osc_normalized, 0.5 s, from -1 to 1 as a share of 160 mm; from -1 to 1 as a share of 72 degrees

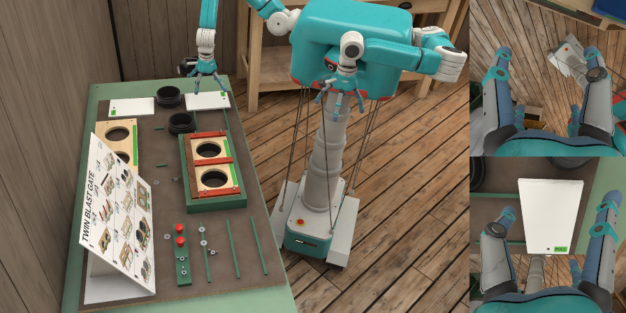R 202 -533 115, 0 -2 -100, -97 25 -1, 121, tips 0 -67 124, 92 0 112, 0 67 124, -96 0 109. L 418 27 295, 0 0 -100, 0 -100 0, 126, tips 0 73 123, 73 0 123, 0 -73 123, -73 0 123. Base. Camera 1672 87 1135, -71 -23 -67, -33 94 2

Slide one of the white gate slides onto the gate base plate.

[-0.093, 0.085, -0.174, -0.005, 0.005, 0.499, -1.00, 0.000, -0.017, -0.005, 0.000, 0.000, 0.000, 0.000, 0.000, 0.000, 0.000, 0.000, 0.000, 0.000, 0.000, 0.000, 0.000, 0.000, 0.000, -1.00, 0.000, 0.000, 0.000, 0.000, 0.000, 0.000, 0.000, 0.000, 0.000, 0.000, 0.000, 0.000, 0.002, 0.000, 0.000]
